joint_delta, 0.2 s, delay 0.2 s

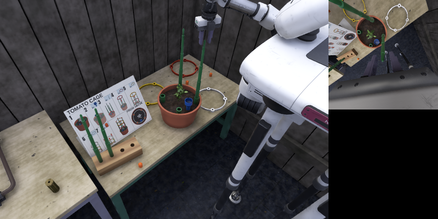R joints 78 111 -61 110 -59 108 67, 606 -108 569, 0 0 -100, -40 -92 0, 34. Torso joints 681. Base. Camera -2 678 1153, 51 -43 -74, -65 -76 0

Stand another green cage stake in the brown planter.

R426547516444535520510500 B500500500
